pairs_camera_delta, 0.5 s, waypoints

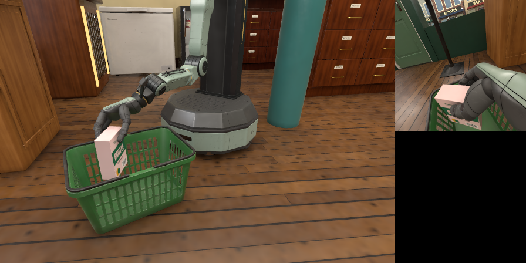R -296 20 744, -4 92 -40, -100 -2 5, 45, tips 20 22 149, 27 85 150, 5 86 149, -16 86 145. Camera 656, 0 -90 -44

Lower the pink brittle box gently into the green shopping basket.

position x=-3 y=+104 z=+53 rotation rx=+0.0 ry=+0.1 rz=+0.1 grip=-14 thumb thumb_x=+1 thumb_y=+17 thumb_z=-3 index index_x=+0 index_y=-11 index_z=-2 middle middle_x=+0 middle_y=-4 middle_z=-1 ring ring_x=+0 ring_y=-3 ring_z=-1
